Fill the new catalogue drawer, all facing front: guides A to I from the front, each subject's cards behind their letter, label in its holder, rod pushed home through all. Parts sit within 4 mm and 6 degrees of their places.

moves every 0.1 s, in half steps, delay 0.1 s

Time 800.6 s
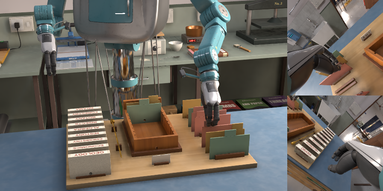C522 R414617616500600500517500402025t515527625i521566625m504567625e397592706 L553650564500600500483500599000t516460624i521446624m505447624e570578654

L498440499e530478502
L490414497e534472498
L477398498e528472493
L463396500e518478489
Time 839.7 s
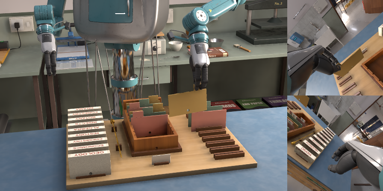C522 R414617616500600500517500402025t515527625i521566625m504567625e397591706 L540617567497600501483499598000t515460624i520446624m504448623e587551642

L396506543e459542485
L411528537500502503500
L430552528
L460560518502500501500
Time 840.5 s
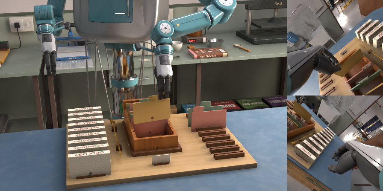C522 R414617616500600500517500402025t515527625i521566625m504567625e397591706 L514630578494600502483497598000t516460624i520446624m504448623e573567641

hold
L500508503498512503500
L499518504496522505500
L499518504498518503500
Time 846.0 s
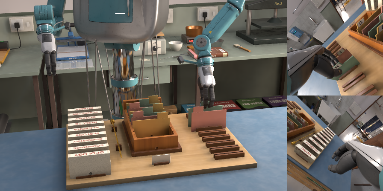C522 R414617616500600500517500402025t515527625i521566625m504567625e397591706 L556649607500600500483500599022t515472624i521435625m504435625e595549658

Lt500494500
Lt500493500i500504500m500504500
Lt501493499i499504500m500504500
Lt501492499i499505500m500505500
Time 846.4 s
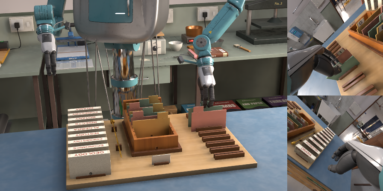C522 R414617616500600500517500402025t515527625i521566625m504567625e397591706 L556649607500600500483500599011t515465624i522439625m504439625e595549658

Li499506499m500505499
Li500507497m500506498
Lt500496499i500508497m500506498
Lt500493497i500508497m500506497
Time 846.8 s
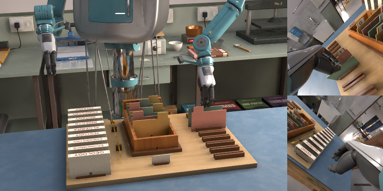C522 R414617616500600500517500402025t515527625i521566625m504567625e397591706 L556649607500600500483500599000t516460624i521445625m504444625e595549658

Lt500491497i499507497m501507497
Lt500488496i499507497m501507496
Lt500486495i499507497
L500496500i499507497m500507496
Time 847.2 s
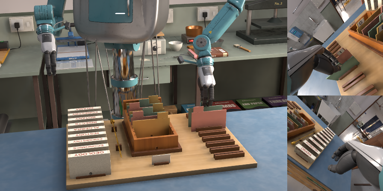C522 R414617616500600500517500402025t515527625i521566625m504567625e397591706 L556649607500600500483500599000t516460624i521447624m505447624e595549658

L500470500
L498438499
L487412498
L476400495
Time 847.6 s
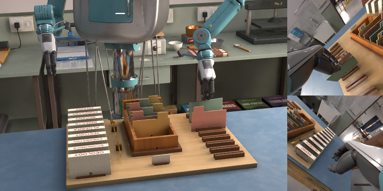C522 R414616616500600500517500402025t515527625i521566625m504567625e397591706 L555641607500600500483500598000t516460624i521447624m504448623e597544657

L464398488
L453406480
L436434463502500501500
L423464443
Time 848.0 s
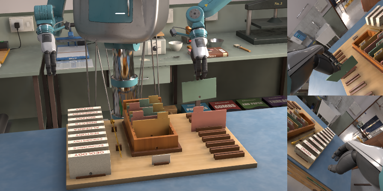C522 R414617616500600500517500402025t515527625i521566625m504567625e397591706 L547620604500600500483500598000t516460624i521447624m504448623e599531653

L416488431
L414496427
L413500426502500501500e426594456
L412500428
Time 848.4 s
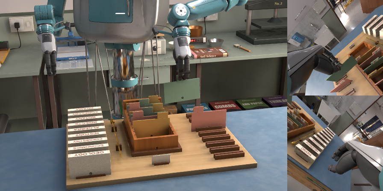C522 R414617616500600500517500402025t515527625i521566625m504567625e397591706 L529617589499600501483499598000t516460624i521447624m504448623e590551649

L413498426500500500500
L418504430500500500500
L428528440500500500500
L443552453500500500500
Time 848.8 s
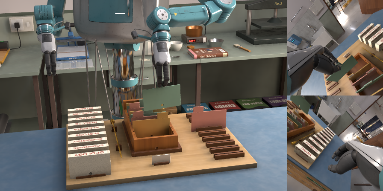C522 R414616616500600500517500401025t515527625i521566625m504567625e397591706 L511618574499600503483497598000t516460624i521447624m504448623e572566638

L469560475
L492552491
L502532501
L502512501
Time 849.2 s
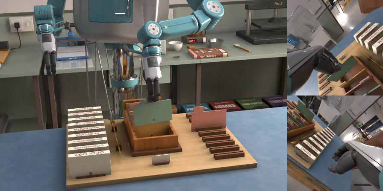C522 R414617616500600500517500402025t515527625i521566625m504567625e397591706 L505629569499600503483497598000t516460624i521447624m504448623e560572636

hold
hold
L502508501499510504500
L502516504500518510500
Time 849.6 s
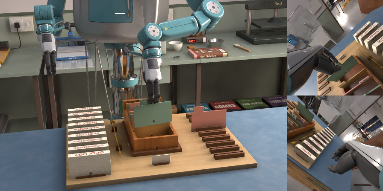C522 R414617616500600500517500402025t515527625i521566625m504567625e397591706 L505630569499600502483497599000t516460624i521447624m504448623e560572636

L502518504501514508500
L502512501500506503500
L499510502
L499508502
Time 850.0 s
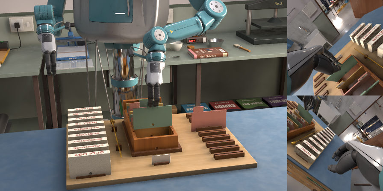C522 R414617616500600500517500402025t515527625i521566625m504567625e397591706 L505633570495600503492497600000t516460624i521447624m504448623e563572638

L500504500
hold
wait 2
L500502500
L500504500
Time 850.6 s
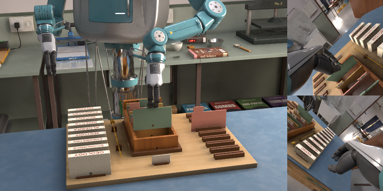C522 R414617616500600500517500402025t515527625i521566625m504567625e397591706 L505634570495600503492497600000t516460624i521447624m504448623e563572638

L500508500
L500510500
L500508500
L500504500
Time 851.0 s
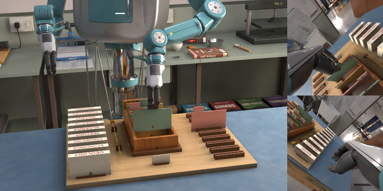C522 R414617616500600500517500402025t515527625i521566625m504567625e397591706 L505635570495600503492496600000t516460624i521447624m504448623e562572638

L500502500
hold
hold
L500518500
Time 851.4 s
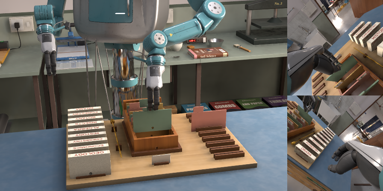C522 R414617616500600500517500402025t515527625i521566625m504567625e397591706 L505636570495600503492496600000t516460624i521447624m504448623e562573638

L500538500e490506500
L500546500
L500542500
L500534500
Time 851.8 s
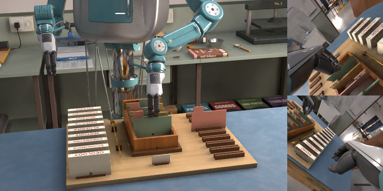C522 R414617616500600500517500402025t515527625i521566625m504567625e397591706 L505644570495600503492496600000t516460624i521447624m504448623e560574638

L500522500
hold
hold
hold
L500502500t499497499i500506498m501500500
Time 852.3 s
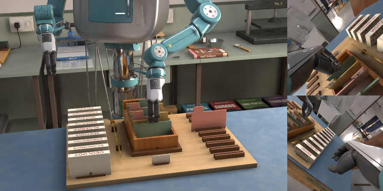C522 R414617616500600500517500402025t515527625i521566625m504567625e397591706 L505648570495600503492497600000t516461624i521447624m504447624e558576639

Lt500499500i500502499m500500501
Lt500501500i500499500m500499500
L500496500i500498500
L502470501t500501499i500498500m500498499
L508444503t500502500i500497500m500497500
L537446520500498500500t500507500i500494501m500494501
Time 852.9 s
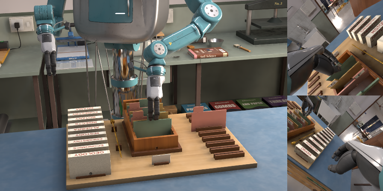C522 R414617616500600500517500402025t515527625i521566625m504567625e397591706 L505644570495600503492497600002t516463624i521444624m504446623e559575639

L569464541500496497500t500509500i500491501m500491501
L590484553500494497500m500492501
L596494555498494496500e583454539
L596498555498494496500m500497501
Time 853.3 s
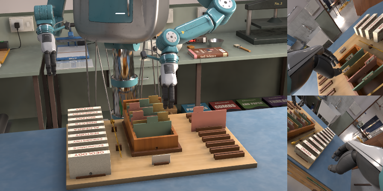C522 R414616616500600500517500402025t515527625i521566625m504567625e397591706 L520637579496600502489498599020t515471624i521436625m504437625e573569644

L595500557500494497500
L595500557500494497500
L591506555500494497500
L566534539500496497500
